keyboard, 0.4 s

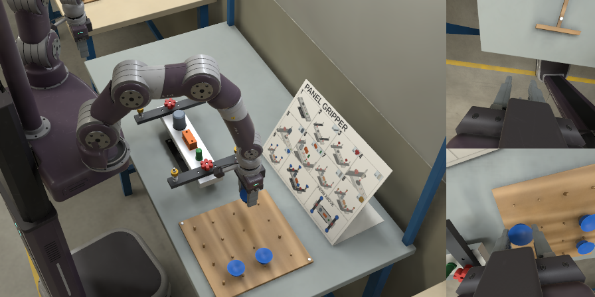R 76 1367 1037, 1 100 -1, 40 -1 -92, 46. L -491 1281 1613, 0 100 0, 39 0 -92, 37. Base. Camera 1448, 0 74 67, 100 0 0

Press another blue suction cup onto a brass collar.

R> a52 r52 w51 x10
